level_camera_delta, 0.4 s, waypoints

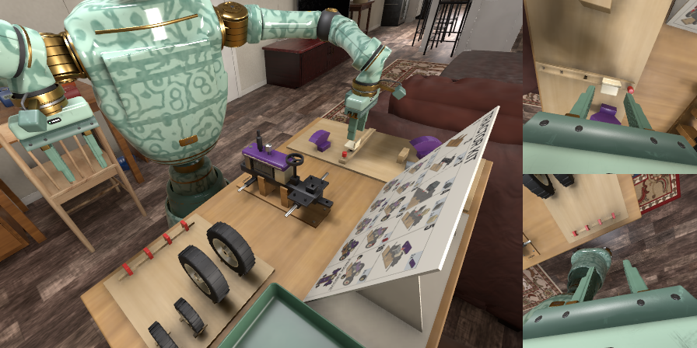R -365 266 402, 1 100 0, -77 0 -64, 47. L 246 404 690, -4 100 4, -65 1 -76, 53. Base. Camera 498, -6 61 79, 100 9 0

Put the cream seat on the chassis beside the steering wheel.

L499531499499499501500 B500500500
